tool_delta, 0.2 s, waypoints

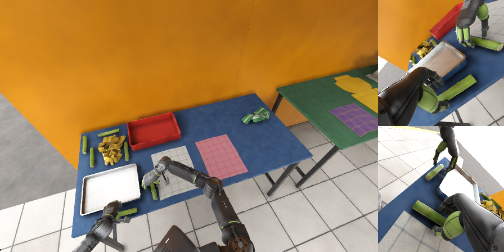R -244 1084 467, 0 100 -1, -94 -1 -34, 42, tips 15 18 124, 21 75 126, 4 75 126, -12 76 122, -27 78 109. L -407 1069 316, -2 99 11, 23 11 -97, 41, tips 15 -19 125, 21 -75 126, 4 -74 125, -12 -75 122, -27 -77 109. Base. Camera 1909, -1 74 67, 100 2 0

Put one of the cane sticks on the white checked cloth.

R500500500500500500499t500500500i500500500m500500499r500500500l500500500 L513501507500500500501t500500500i500500500m500500500r500500500l500500500 B500500500
